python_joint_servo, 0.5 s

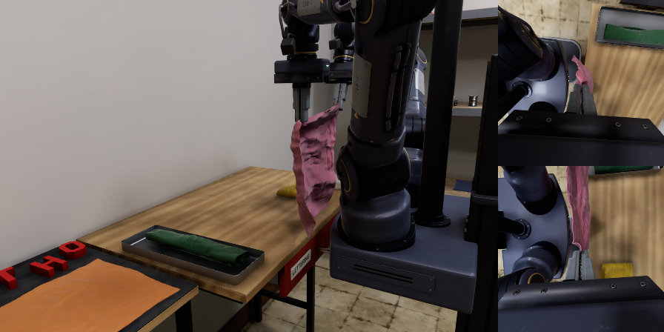R joints 72 33 134 116 -22 87 -24, 235 -107 1130, 0 38 -93, 100 2 0, 2. L joints -51 -15 -8 114 -17 95 136, 228 162 1129, 0 0 -100, 100 2 0, 2. Torso joints 489. Base. Camera -111 920 1219, 52 -82 -24, -85 -53 -3
right.servo_j([1.265, 0.578, 2.343, 2.023, -0.385, 1.517, -0.418])
right.gripper.move(0.002)
left.servo_j([-0.890, -0.264, -0.136, 1.983, -0.289, 1.666, 2.365])
left.gripper.move(0.002)
torso.move(0.489)
base.move(0.000, 0.000, 0.000)

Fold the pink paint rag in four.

right.servo_j([1.304, 0.619, 2.331, 2.164, -0.418, 1.420, -0.409])
right.gripper.move(0.003)
left.servo_j([-0.919, -0.291, -0.177, 2.126, -0.304, 1.553, 2.394])
left.gripper.move(0.003)
